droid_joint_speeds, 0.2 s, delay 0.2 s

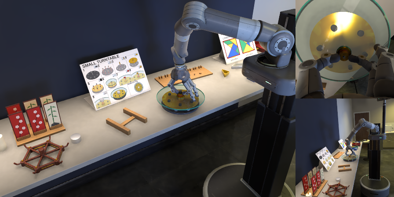R joints 24 68 -47 109 60 53 106, 280 -427 80, -3 5 -100, -56 82 5, 22, tips 0 -25 158, 30 95 176, 0 20 160, -30 99 175. Torso joints 949. Base. Camera 1101 822 972, -36 -77 -53, -89 45 -4

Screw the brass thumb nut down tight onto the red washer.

[-0.04, 0.07, -0.09, -0.02, 0.01, 0.17, 0.56, 0.95, 0.000, 0.000, 0.000, 0.000, 0.000, 0.000, 0.000, 0.000, 0.000, 0.000, 0.000, 0.000, 0.000, 0.000, 0.000, 0.00]
